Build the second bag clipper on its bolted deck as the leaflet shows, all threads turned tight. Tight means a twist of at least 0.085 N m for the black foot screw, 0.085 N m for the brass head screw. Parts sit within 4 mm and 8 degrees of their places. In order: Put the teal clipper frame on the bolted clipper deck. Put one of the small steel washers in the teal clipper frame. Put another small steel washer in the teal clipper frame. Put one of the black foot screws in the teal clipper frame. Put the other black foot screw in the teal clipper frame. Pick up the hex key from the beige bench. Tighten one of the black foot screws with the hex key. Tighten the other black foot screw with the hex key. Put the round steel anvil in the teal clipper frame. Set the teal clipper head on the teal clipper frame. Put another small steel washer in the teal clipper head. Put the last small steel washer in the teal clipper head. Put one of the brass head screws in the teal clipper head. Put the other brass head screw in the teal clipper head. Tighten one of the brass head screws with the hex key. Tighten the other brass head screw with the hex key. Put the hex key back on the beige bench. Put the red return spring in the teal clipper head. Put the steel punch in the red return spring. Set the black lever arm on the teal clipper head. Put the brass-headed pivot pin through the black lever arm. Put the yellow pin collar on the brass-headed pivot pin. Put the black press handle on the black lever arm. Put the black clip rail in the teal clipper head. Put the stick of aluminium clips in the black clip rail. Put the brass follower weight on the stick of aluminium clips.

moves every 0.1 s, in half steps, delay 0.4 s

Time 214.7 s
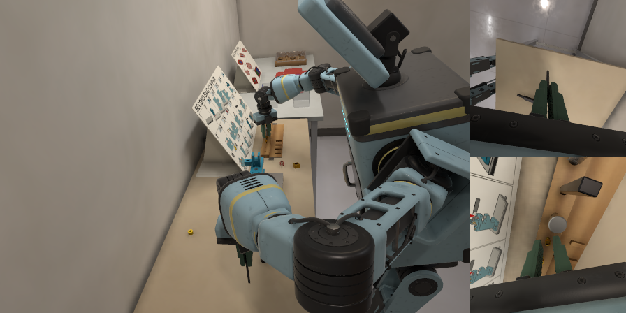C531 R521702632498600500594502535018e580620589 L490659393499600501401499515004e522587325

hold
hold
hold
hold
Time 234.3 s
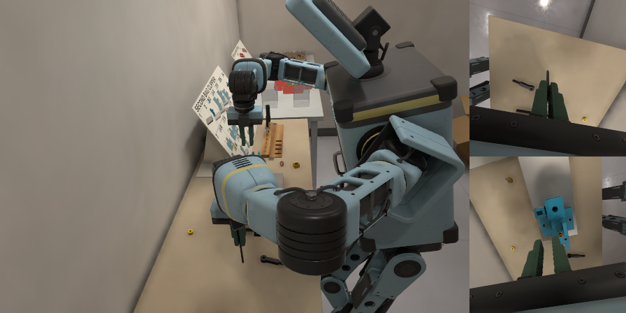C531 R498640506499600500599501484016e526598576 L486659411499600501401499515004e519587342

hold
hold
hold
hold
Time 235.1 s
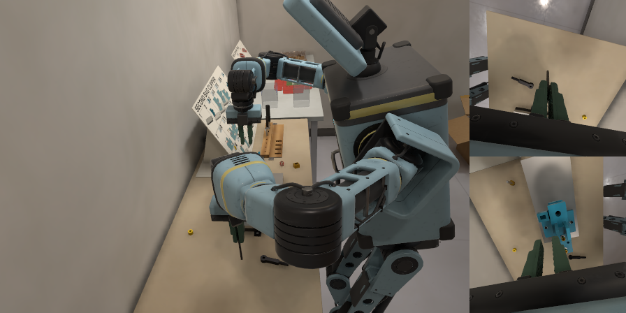C531 R497640508499600500599501483016e526598578 L486659413499600501401499515004e518587344

R522524597 L521468604500426500500
R522524597 L522470607500424500500
R522524597 L521470604500424500500
R522524597 L520468603502424501500e477456603
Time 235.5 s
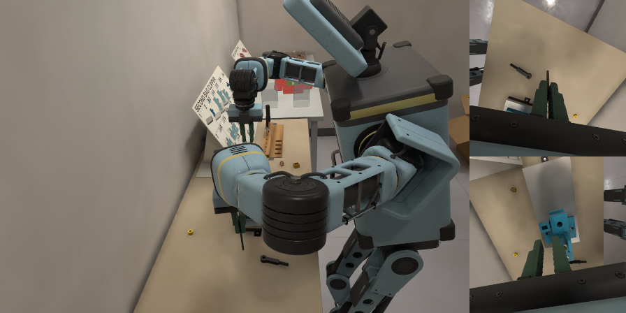C531 R499642516499600500599501484016e531600585 L487656422499600502400499491004e513583351

R522524597501500498500 L520468606502424501500e486454605
R522524597 L522468607500424500500e493456608
R522524597 L521470604500422500500
R522524597 L520470603502422501500
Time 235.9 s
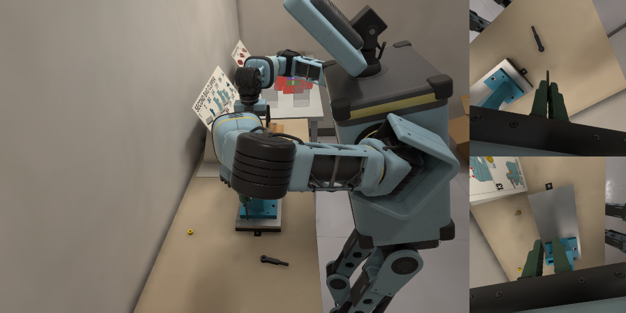C531 R504647537498600500599502484016e548604599 L492649445499600501420500440004e503574371

R522524597500500500500 L521468604502424501500
R521522591 L521470604502426501500
R516518575 L519478597502428501500
R512514554 L516488585502436501500
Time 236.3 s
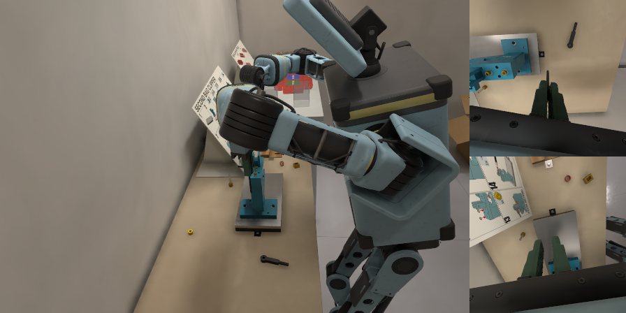C531 R508652555499600500599501484016e566607608 L496643466499600501458501409004e502564395

R507506528 L510510550500462500500
R502502507 L504528518
R498500499 L499524502
L498510499
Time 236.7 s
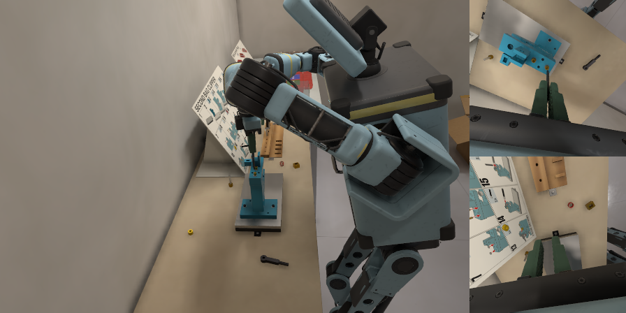C531 R512657577499600499599501484016e581608611 L501636491498600501520502402004e506558416

hold
hold
hold
L501502498
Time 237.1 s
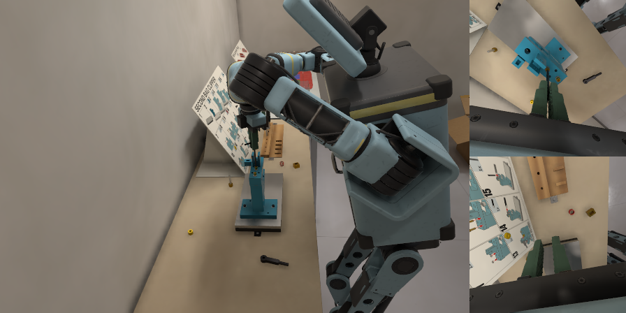C531 R513658580499600499599501484016e584608611 L502640498498600501537502407004e507560424

L501504498
L500506500
L500508500
L500508500
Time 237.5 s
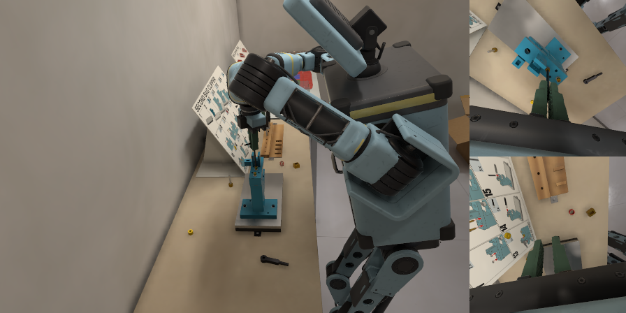C531 R513658580499600499599501484016e584608611 L502640498498600501536502407004e507560424

L500506500
hold
hold
L500502500500544500500
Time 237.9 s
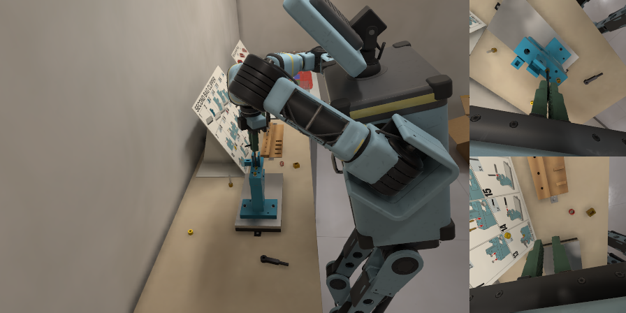C531 R513658580499600499599501484016e584608611 L502641497498600501536502407004e507560425

L500504500500590500500e482524491
L500504500500610500500
L500504500500612500500
L500504500500612500500
L500504500501612498500
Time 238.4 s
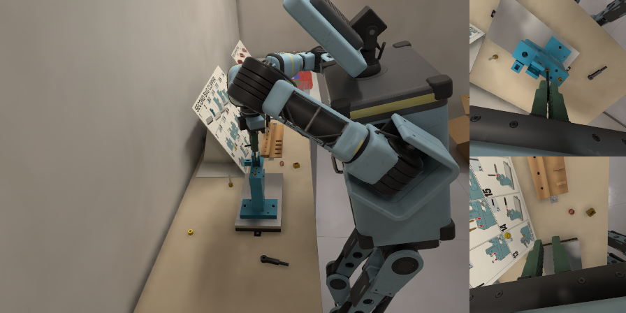C531 R513658580499600499599501484016e584608611 L502642498498600501524502403004e506561424

L500504500501612498500e483530492
L500502500500612500500
L500502500500612500500
L500502500500612500500
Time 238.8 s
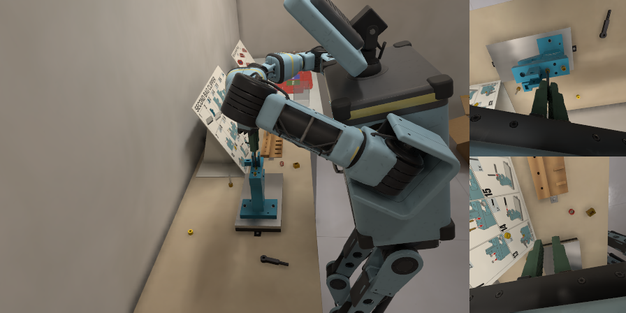C531 R513658580499600499599501484016e584607611 L502642498498600503438500422004e501568422

L500502500500612500500
L500504500500610500500
L500502500500610500500e491522498
L500502500500612500500
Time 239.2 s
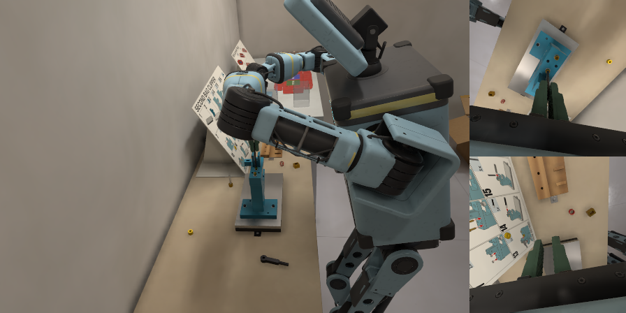C531 R513658580499600499599501484016e584607611 L502642497499600503400499493004e498574420

L500502500498612499500
L500502500498610499500
L500502500500612500500e494520501
L501502498500612500500
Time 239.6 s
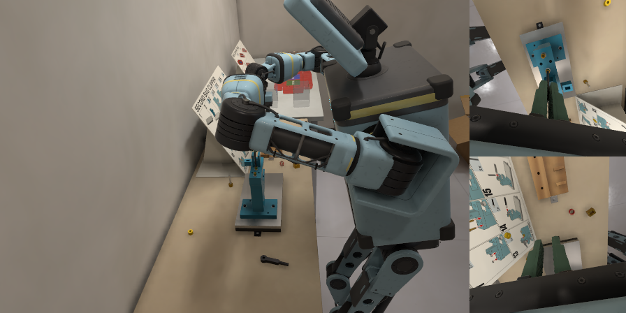C531 R513658580499600499599501484016e584607611 L502642497500600503427498568004e496580420

L501502498500610500500
L500502500498610499500
L500502500498612499500e498514503
L500502500500606500500
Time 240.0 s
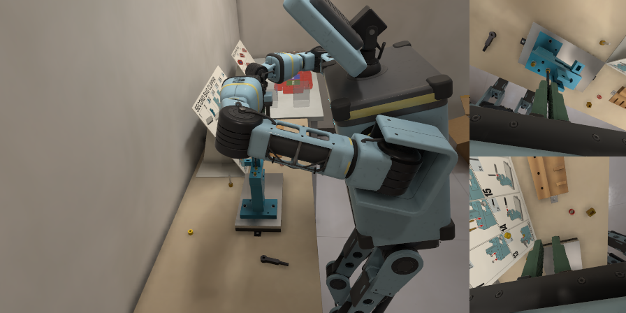C531 R513658580499600499599501484016e584607611 L502642497500600502490498600004e494585420

L501502498500592500500
L500502500500572500500
L500496500498540499500
L500490500498506499500
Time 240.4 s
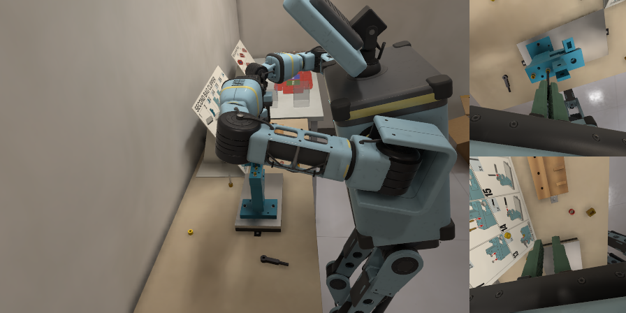C531 R513658580499600499599501484016e584608611 L502642497500600501574499567004e493589420

L500488500500460500500
L501494498500418500500
L500500500500400500500e505480496
L500500500500396500500
